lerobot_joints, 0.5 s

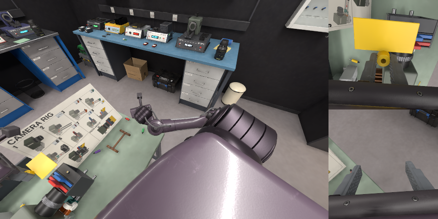R joints 9 45 -45 119 50 -73 -149, 520 -267 144, 70 -32 -64, -43 -90 -3, 76. L joints 128 39 -126 106 -75 24 -103, 476 217 265, -1 4 -100, -95 -30 0, 21. Torso joints 825. Base. Camera 108 -55 680, 43 -45 -78, -72 -69 0
{"right_j1.pos": 8.7, "right_j2.pos": 44.5, "right_j3.pos": -45.0, "right_j4.pos": 119.4, "right_j5.pos": 50.2, "right_j6.pos": -73.4, "right_j7.pos": -148.9, "right_grip.pos": 69, "left_j1.pos": 127.7, "left_j2.pos": 39.3, "left_j3.pos": -126.3, "left_j4.pos": 105.6, "left_j5.pos": -74.6, "left_j6.pos": 23.8, "left_j7.pos": -102.6, "left_grip.pos": 19, "t1.pos": 824.5, "forward.pos": 0.0, "left.pos": 0.0, "turn_left.pos": 0.0}

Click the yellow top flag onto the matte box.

{"right_j1.pos": 8.8, "right_j2.pos": 44.6, "right_j3.pos": -45.0, "right_j4.pos": 119.5, "right_j5.pos": 50.2, "right_j6.pos": -73.5, "right_j7.pos": -148.9, "right_grip.pos": 69, "left_j1.pos": 122.9, "left_j2.pos": 33.9, "left_j3.pos": -121.0, "left_j4.pos": 113.8, "left_j5.pos": -71.2, "left_j6.pos": 20.0, "left_j7.pos": -87.4, "left_grip.pos": 0, "t1.pos": 824.3, "forward.pos": -0.1, "left.pos": -0.1, "turn_left.pos": 0.0}
